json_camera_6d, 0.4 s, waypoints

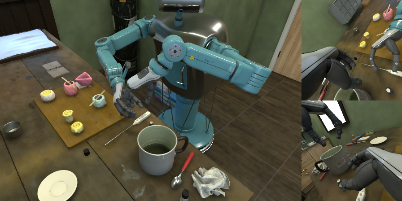R -57 36 860, 79 61 -8, -49 54 -69, 41, tips 15 19 124, 24 75 125, 6 74 125. L -38 4 742, -1 78 63, 97 -14 18, 37, tips 15 -21 124, 24 -73 125, 6 -73 125. Camera 656, 1 -78 -62
{"right": {"position": [-0.057, 0.036, 0.860], "rotation": [0.376, -0.578, -0.724, -0.487, 0.542, -0.685], "gripper": 0.041, "thumb": [0.015, 0.019, 0.124], "index": [0.024, 0.075, 0.125], "middle": [0.006, 0.074, 0.125]}, "left": {"position": [-0.038, 0.004, 0.742], "rotation": [-0.231, -0.611, 0.757, 0.973, -0.140, 0.184], "gripper": 0.037, "thumb": [0.015, -0.021, 0.124], "index": [0.024, -0.073, 0.125], "middle": [0.006, -0.073, 0.125]}}

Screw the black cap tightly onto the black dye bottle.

{"right": {"position": [-0.047, 0.066, 0.875], "rotation": [0.384, -0.576, -0.722, -0.486, 0.538, -0.688], "gripper": 0.041, "thumb": [0.015, 0.019, 0.124], "index": [0.024, 0.074, 0.125], "middle": [0.006, 0.074, 0.125]}, "left": {"position": [-0.190, 0.071, 0.719], "rotation": [-0.392, -0.577, 0.717, 0.920, -0.235, 0.313], "gripper": 0.037, "thumb": [0.016, -0.021, 0.124], "index": [0.024, -0.073, 0.125], "middle": [0.006, -0.073, 0.125]}}
